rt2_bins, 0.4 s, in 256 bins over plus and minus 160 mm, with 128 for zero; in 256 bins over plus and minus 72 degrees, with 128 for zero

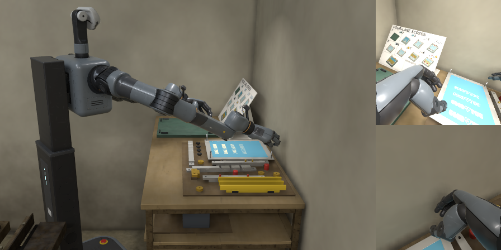R 674 -617 996, 73 21 -66, 26 -96 -1, 32, tips 17 23 123, 26 71 125, 6 71 124, -13 40 67. L 587 -256 1036, 4 -72 -69, -100 -6 0, 33, tips 17 -22 123, 26 -71 125, 6 -71 125, -13 -40 67. Base. Camera -622 -1659 1597, 58 75 -31, 79 -61 1

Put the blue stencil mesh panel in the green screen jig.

0 127 127 116 128 127 127 170 128 128 128 128 128 128 128 128 128 128 128 128 127 125 87 123 128 128 168 128 128 128 128 128 128 128 128 128 128 128 128 128 128 128
